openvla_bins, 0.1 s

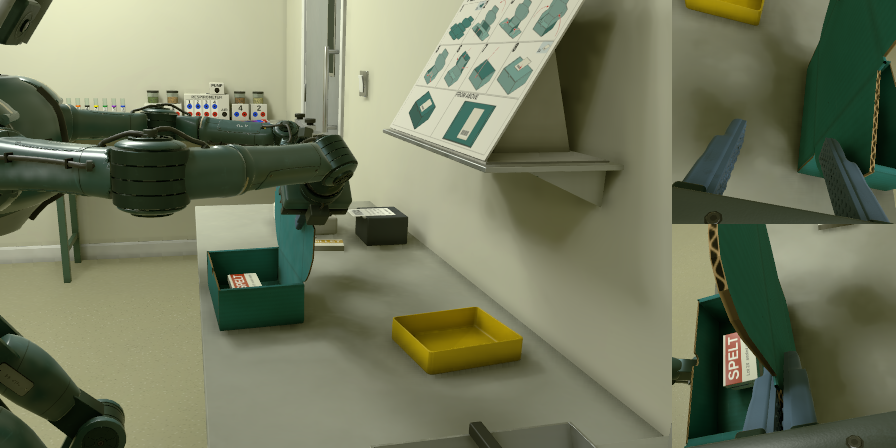R -59 -4 1115, -25 44 86, 96 -1 28, 2. L -78 -48 1355, 19 76 -62, -96 1 -29, 60. Base. Camera 464, 2 -97 -26

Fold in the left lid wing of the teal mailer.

127 128 128 129 129 126 0 123 128 127 129 128 126 140 128 128 128
